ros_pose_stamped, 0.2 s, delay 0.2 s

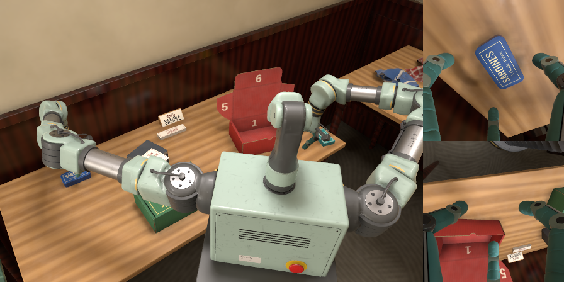R 451 -72 970, -3 29 -96, -18 94 29, 81, tips 0 -49 147, 42 24 147, -42 24 146. L 340 736 852, 0 0 -100, -75 -66 0, 119, tips 0 67 147, 59 -34 147, -58 -34 147. Base. Camera -488 68 1796, 73 12 -67, 16 -99 0
right_pose: {position: {x: 0.4510, y: -0.0719, z: 0.9696}, orientation: {x: -0.094, y: 0.985, z: 0.147, w: 0.000}}
right_gripper: {position: 0.0809}
right_thumb: {thumb_x: 0.0000, thumb_y: -0.0488, thumb_z: 0.1469}
right_index: {index_x: 0.0418, index_y: 0.0241, index_z: 0.1467}
right_middle: {middle_x: -0.0418, middle_y: 0.0243, middle_z: 0.1465}
left_pose: {position: {x: 0.3402, y: 0.7358, z: 0.8517}, orientation: {x: 0.911, y: -0.412, z: -0.001, w: 0.002}}
left_gripper: {position: 0.1188}
left_thumb: {thumb_x: 0.0000, thumb_y: 0.0674, thumb_z: 0.1470}
left_index: {index_x: 0.0587, index_y: -0.0338, index_z: 0.1468}
left_middle: {middle_x: -0.0581, middle_y: -0.0336, middle_z: 0.1466}
base: {forward: 0.0000, left: 0.0000, turn_left: 0.000}

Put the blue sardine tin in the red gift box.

right_pose: {position: {x: 0.4511, y: -0.0719, z: 0.9695}, orientation: {x: -0.094, y: 0.985, z: 0.147, w: 0.000}}
right_gripper: {position: 0.0815}
right_thumb: {thumb_x: 0.0000, thumb_y: -0.0487, thumb_z: 0.1469}
right_index: {index_x: 0.0419, index_y: 0.0244, index_z: 0.1467}
right_middle: {middle_x: -0.0419, middle_y: 0.0247, middle_z: 0.1465}
left_pose: {position: {x: 0.3389, y: 0.7431, z: 0.7982}, orientation: {x: 0.915, y: -0.403, z: 0.000, w: -0.001}}
left_gripper: {position: 0.1042}
left_thumb: {thumb_x: 0.0000, thumb_y: 0.0638, thumb_z: 0.1480}
left_index: {index_x: 0.0525, index_y: -0.0306, index_z: 0.1474}
left_middle: {middle_x: -0.0519, middle_y: -0.0303, middle_z: 0.1473}
base: {forward: -0.0001, left: 0.0001, turn_left: 0.000}
